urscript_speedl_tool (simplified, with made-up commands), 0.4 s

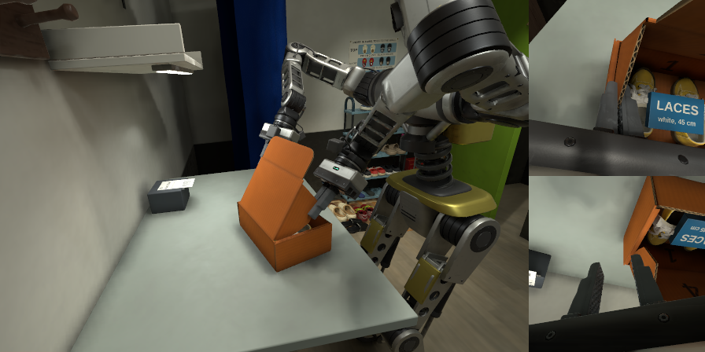R -9 259 750, -44 84 -32, 74 14 -66, 33. L 88 294 512, -67 68 -31, -42 1 91, 2. Base. Camera 412, -2 36 93, 100 7 0

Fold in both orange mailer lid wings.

right: speedl(in_tool([-0.078, -0.048, -0.063, -0.41, 0.42, -0.90]), a=5)
right: rq_move(160)
left: speedl(in_tool([0.000, 0.000, 0.000, 0.00, 0.00, 0.00]), a=5)
left: rq_move(255)
set_base([0.000, 0.000, 0.000])
